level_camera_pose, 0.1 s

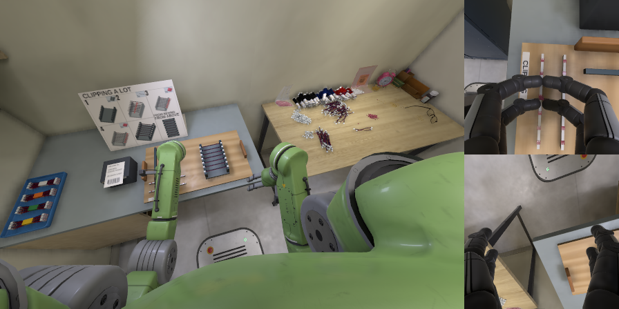R 148 601 229, 0 100 10, -100 0 3, 126, tips 18 -79 144, 18 78 144, -18 78 144, -18 -78 144. L -320 663 249, -46 88 -14, -28 0 96, 0, tips 18 7 131, 18 -6 131, -18 -8 131, -18 9 131. Base. Camera 714, 0 85 53, 100 0 0
R537650307500600510400500503126t500500500i500500500m500500500r500500500 L420666312454588486472500596000t500500500i500500500m500500500r500500500 B500500500

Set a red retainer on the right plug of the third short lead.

L430663316453587487472500596000t500500499i500502498m500504498r500496498
